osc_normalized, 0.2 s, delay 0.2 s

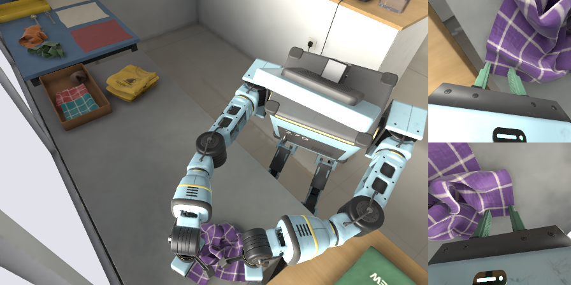R 706 -178 16, -1 -1 -100, 100 -1 -1, 38. L 627 -7 14, -1 0 -100, -87 -48 0, 38. Base. Camera 918 30 954, -57 -32 -76, -49 87 0

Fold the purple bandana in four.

[-0.002, 0.001, -0.019, 0.000, 0.000, 0.000, 0.31, -0.003, 0.005, -0.008, 0.000, -0.005, 0.000, 0.31, 0.000, 0.000, 0.000]
